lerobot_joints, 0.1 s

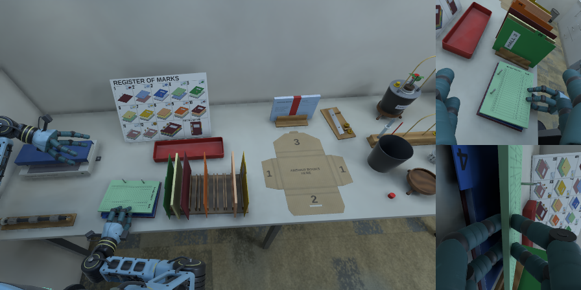R joints 23 24 -90 106 -47 -85 96, 405 -22 44, 94 0 -35, 35 0 94, 1, tips 18 -9 131, 19 8 130, -19 8 130, -19 -9 131. L joints 42 21 -12 75 -94 97 -127, 553 118 240, -1 -87 -49, -87 -24 43, 112, tips 19 66 131, 19 -66 131, -19 -66 131, -19 66 131. Torso joints 740. Base. Camera 106 -427 909, 58 6 -81, 6 -100 -3
{"right_j1.pos": 22.9, "right_j2.pos": 23.8, "right_j3.pos": -90.5, "right_j4.pos": 106.0, "right_j5.pos": -47.1, "right_j6.pos": -84.9, "right_j7.pos": 96.0, "right_grip.pos": 1, "right_thumb_x.pos": 18.5, "right_thumb_y.pos": -9.4, "right_thumb_z.pos": 130.6, "right_index_x.pos": 18.6, "right_index_y.pos": 7.6, "right_index_z.pos": 129.9, "right_middle_x.pos": -18.6, "right_middle_y.pos": 7.7, "right_middle_z.pos": 130.0, "right_ring_x.pos": -18.6, "right_ring_y.pos": -9.2, "right_ring_z.pos": 131.1, "left_j1.pos": 41.6, "left_j2.pos": 20.5, "left_j3.pos": -11.8, "left_j4.pos": 74.9, "left_j5.pos": -93.9, "left_j6.pos": 96.8, "left_j7.pos": -127.4, "left_grip.pos": 100, "left_thumb_x.pos": 18.5, "left_thumb_y.pos": 66.1, "left_thumb_z.pos": 131.0, "left_index_x.pos": 18.6, "left_index_y.pos": -66.1, "left_index_z.pos": 131.0, "left_middle_x.pos": -18.6, "left_middle_y.pos": -66.1, "left_middle_z.pos": 131.0, "left_ring_x.pos": -18.6, "left_ring_y.pos": 66.1, "left_ring_z.pos": 131.0, "t1.pos": 739.6, "forward.pos": 0.0, "left.pos": 0.0, "turn_left.pos": 0.0}

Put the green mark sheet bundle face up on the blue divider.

{"right_j1.pos": 22.8, "right_j2.pos": 24.0, "right_j3.pos": -89.3, "right_j4.pos": 107.2, "right_j5.pos": -43.7, "right_j6.pos": -84.5, "right_j7.pos": 94.1, "right_grip.pos": 0, "right_thumb_x.pos": 18.5, "right_thumb_y.pos": 19.2, "right_thumb_z.pos": 112.6, "right_index_x.pos": 18.6, "right_index_y.pos": -32.9, "right_index_z.pos": 93.0, "right_middle_x.pos": -18.6, "right_middle_y.pos": -32.8, "right_middle_z.pos": 93.5, "right_ring_x.pos": -18.6, "right_ring_y.pos": 32.7, "right_ring_z.pos": 94.6, "left_j1.pos": 41.7, "left_j2.pos": 20.5, "left_j3.pos": -11.8, "left_j4.pos": 75.0, "left_j5.pos": -93.9, "left_j6.pos": 96.8, "left_j7.pos": -127.4, "left_grip.pos": 100, "left_thumb_x.pos": 18.5, "left_thumb_y.pos": 66.1, "left_thumb_z.pos": 131.0, "left_index_x.pos": 18.6, "left_index_y.pos": -66.1, "left_index_z.pos": 131.0, "left_middle_x.pos": -18.6, "left_middle_y.pos": -66.1, "left_middle_z.pos": 131.0, "left_ring_x.pos": -18.6, "left_ring_y.pos": 66.1, "left_ring_z.pos": 131.0, "t1.pos": 739.6, "forward.pos": 0.1, "left.pos": -0.2, "turn_left.pos": 0.0}
